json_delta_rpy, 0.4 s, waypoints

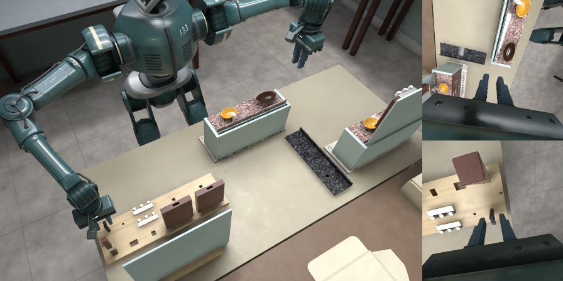R 477 -422 79, 0 0 -100, 0 -100 0, 30. L 398 342 380, 0 -1 -100, -100 0 0, 18. Base. Camera 967 -293 1039, -52 28 -81, 48 88 0

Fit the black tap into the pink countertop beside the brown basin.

{"right": {"position": {"x": 0.0, "y": 0.0, "z": -21.6}}, "left": {"position": {"x": -0.1, "y": 0.0, "z": 0.1}}}
